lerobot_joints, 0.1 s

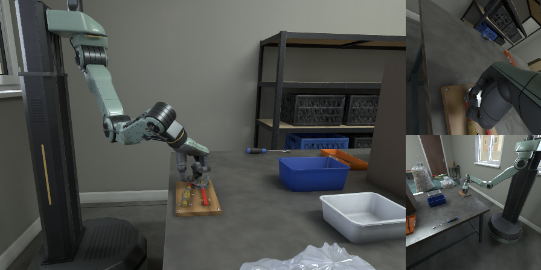R joints 64 42 69 41 -106 -90, 464 -505 29, 10 -11 -99, 80 60 1, 0, tips 22 43 128, 25 67 129, 8 52 88, -13 49 78. Torso joints 484. Base. Camera 316 -1266 361, 22 95 -22, 97 -22 1
{"j1.pos": 64.2, "j2.pos": 41.8, "j3.pos": 69.2, "j4.pos": 40.6, "j5.pos": -106.5, "j6.pos": -90.3, "grip.pos": 0, "thumb_x.pos": 22.4, "thumb_y.pos": 43.1, "thumb_z.pos": 128.2, "index_x.pos": 25.0, "index_y.pos": 67.4, "index_z.pos": 129.5, "middle_x.pos": 8.1, "middle_y.pos": 52.4, "middle_z.pos": 87.9, "ring_x.pos": -13.3, "ring_y.pos": 48.6, "ring_z.pos": 77.9, "t1.pos": 483.9, "forward.pos": 0.0, "left.pos": 0.0, "turn_left.pos": 0.0}

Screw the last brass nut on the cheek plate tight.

{"j1.pos": 65.0, "j2.pos": 35.9, "j3.pos": 79.1, "j4.pos": 40.1, "j5.pos": -99.8, "j6.pos": -75.3, "grip.pos": 0, "thumb_x.pos": 24.4, "thumb_y.pos": 55.1, "thumb_z.pos": 122.2, "index_x.pos": 26.6, "index_y.pos": 57.3, "index_z.pos": 124.1, "middle_x.pos": 8.1, "middle_y.pos": 52.4, "middle_z.pos": 83.9, "ring_x.pos": -13.3, "ring_y.pos": 48.6, "ring_z.pos": 73.9, "t1.pos": 484.0, "forward.pos": 0.1, "left.pos": 0.0, "turn_left.pos": 0.0}
